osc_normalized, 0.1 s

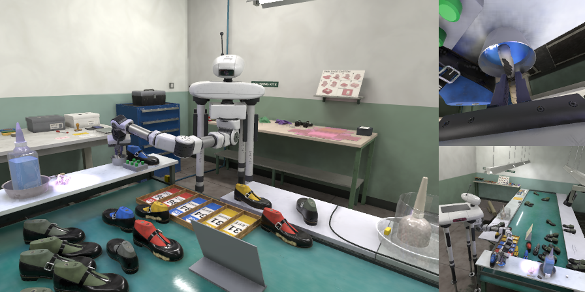R 253 -608 913, -52 -21 -83, 37 -93 0, 14. Base. Camera 1774 -180 1326, -97 8 -24, 8 100 2

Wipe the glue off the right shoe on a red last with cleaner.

[0.000, 0.000, 0.000, 0.000, 0.000, 0.000, 0.99, 0.000, 0.000, 0.000]
